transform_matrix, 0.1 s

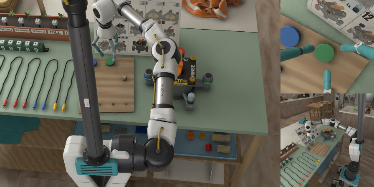R 714 33 60, 1 0 -100, 2 -100 0, 58, tips 0 -35 200, 31 18 199, -31 18 200. Base. Camera -455 -190 1411, 57 4 -82, 4 -100 -2
matrix: 1.000 0.015 0.006 0.714 0.015 -1.000 -0.004 0.033 0.006 0.004 -1.000 0.060; gripper: 0.058; thumb: 0.000 -0.035 0.200; index: 0.031 0.018 0.199; middle: -0.031 0.018 0.200
base: 0.000 0.000 0.000

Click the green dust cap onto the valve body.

matrix: 1.000 0.014 0.003 0.706 0.014 -1.000 0.000 0.035 0.003 0.000 -1.000 0.050
